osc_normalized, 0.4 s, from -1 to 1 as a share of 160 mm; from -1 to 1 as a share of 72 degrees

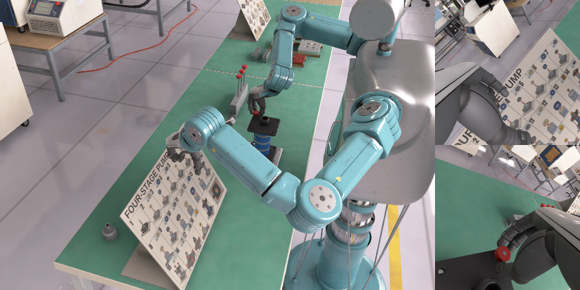R 418 -97 986, 0 0 -100, 67 -74 0, 20, tips 9 31 123, 26 65 126, 7 65 126. L 506 386 1108, -5 -13 -99, -94 34 0, 44, tips 15 -6 124, 15 -87 125, 6 -44 74. Base. Camera 191 1106 1783, 24 -75 -62, -95 -30 0

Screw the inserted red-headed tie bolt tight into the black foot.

[-0.002, 0.000, 0.078, 0.000, 0.000, 0.000, 0.31, 0.033, -0.039, 0.009, -0.006, 0.030, 0.000, 0.000, 0.032, -0.001, 0.000, 0.000, 0.000, 0.000, 0.000, 0.000, 0.08, 0.000, 0.000, 0.000, 0.000, 0.000, 0.000, 0.000, 0.000, 0.000, 0.000, 0.000, 0.000]
